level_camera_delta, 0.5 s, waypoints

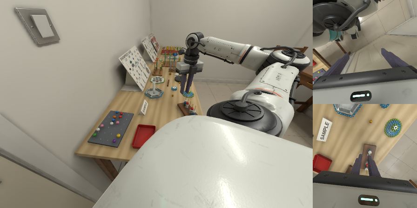R 166 341 536, -1 100 0, 96 1 29, 24. L -251 198 -269, 0 100 0, -50 0 -87, 128. Base. Head -60 39. Camera 488, 0 63 77, 100 0 0

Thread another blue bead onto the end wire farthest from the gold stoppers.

R311530449500530500500 L500500500 B500500500
